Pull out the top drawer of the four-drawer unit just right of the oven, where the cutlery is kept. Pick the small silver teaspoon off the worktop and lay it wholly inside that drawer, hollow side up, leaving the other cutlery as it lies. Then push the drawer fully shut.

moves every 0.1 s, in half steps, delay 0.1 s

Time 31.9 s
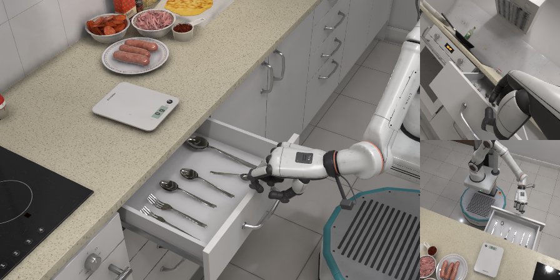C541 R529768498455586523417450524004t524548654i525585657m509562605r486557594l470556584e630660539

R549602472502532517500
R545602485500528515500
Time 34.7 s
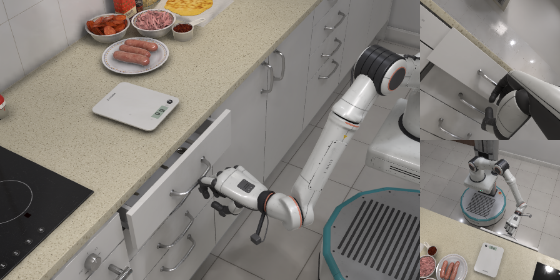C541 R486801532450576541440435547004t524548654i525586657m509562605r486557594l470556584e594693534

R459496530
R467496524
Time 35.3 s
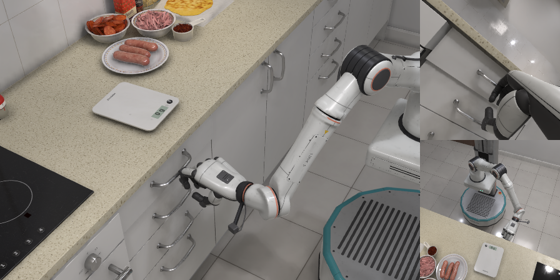C541 R475801540450576541440435547005t524548654i525588657m509562605r486557594l470556584e589696539

R489498509i500498500
hold
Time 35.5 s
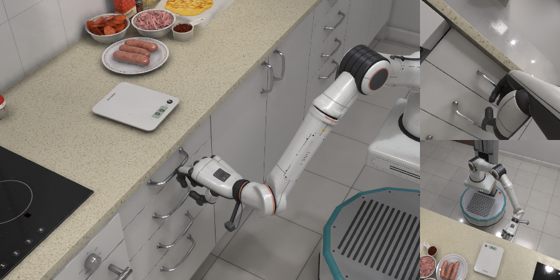C541 R473800541449576541441435547003t524548654i526583655m509562605r486557594l470556584e589696539

hold
Ri499503501
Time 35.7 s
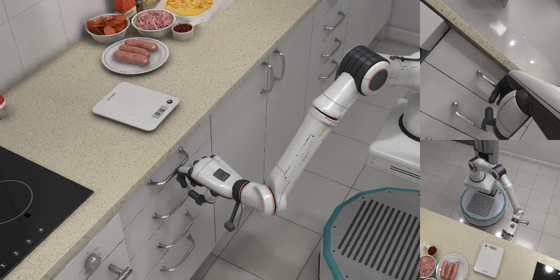C541 R473800541448575541441434547002t524548654i526582656m509562605r486557594l470556584e589696539

R499502504t500498500i499507501
R512496495t500492500i498514501
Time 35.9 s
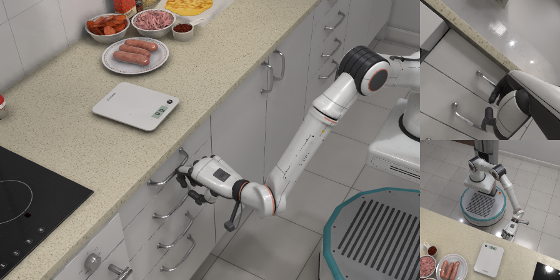C541 R473800541448575541441434547002t524548654i526582656m509562605r486557594l470556584e589696539

R527490485t499488500i497520501
R548480469i498516500
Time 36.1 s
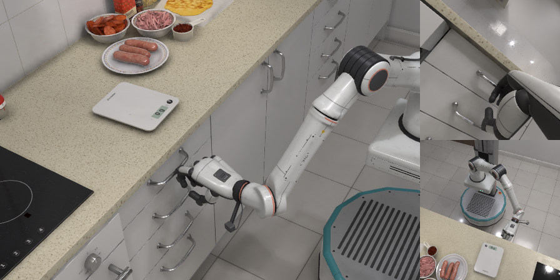C541 R475800540449576541441435547012t524544654i524592657m509562605r486557594l470556584e590695538

R563476459i500503500
R566474456i500497500
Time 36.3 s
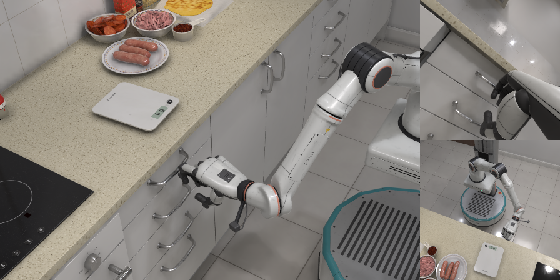C541 R480798536449576540440435547024t523537654i523602656m509562605r486557594l470556584e594691536

R560478460i500495500
R548482467i500498500
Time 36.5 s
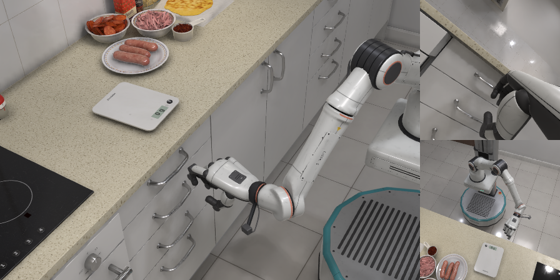C541 R486796533449576540440435547023t523536654i523600657m509562605r486557594l470556584e596689535

R535488478
R517494490
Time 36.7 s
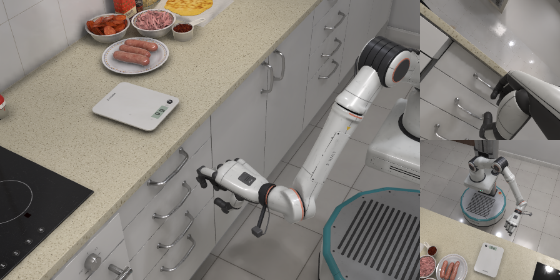C541 R492794529449576540440435547022t523536654i524598657m509562605r486557594l470556584e600686533

hold
hold
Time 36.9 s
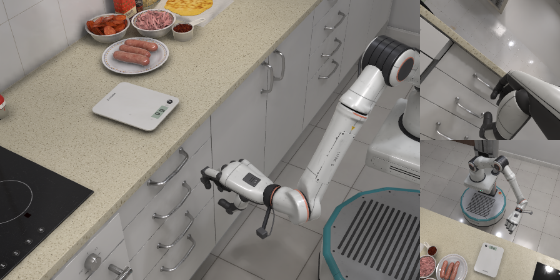C541 R493793528449576540440435547022t523536654i524598657m509562605r486557594l470556584e600686533

hold
hold
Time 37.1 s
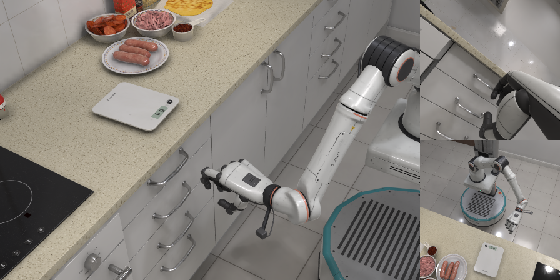C541 R493793528450576540440435547022t523536654i524598657m509562605r486557594l470556584e600686532

hold
R503498503
hold
R501498502
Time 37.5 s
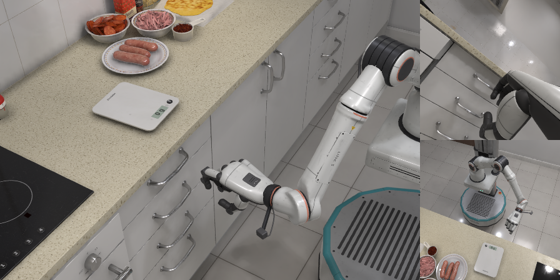C541 R493793528450576540440436547022t523536654i524598657m509562605r486557594l470556584e600686532

hold
hold
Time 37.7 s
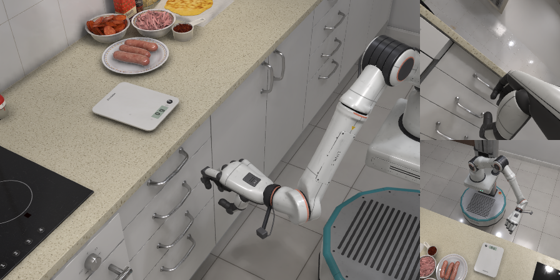C541 R493793528450576540440435547022t523536654i524598657m509562605r486557594l470556584e600686533

hold
hold
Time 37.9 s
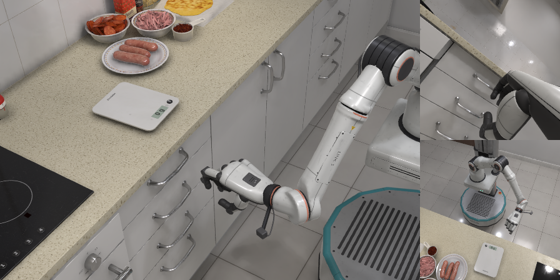C541 R493793528450576540440436547022t523536654i524598657m509562605r486557594l470556584e600686533

hold
hold
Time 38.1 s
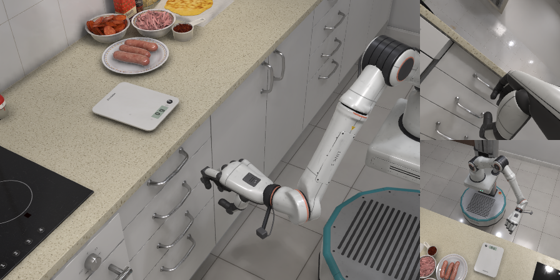C541 R493793528450576540440435547022t523536654i524598657m509562605r486557594l470556584e600686533

hold
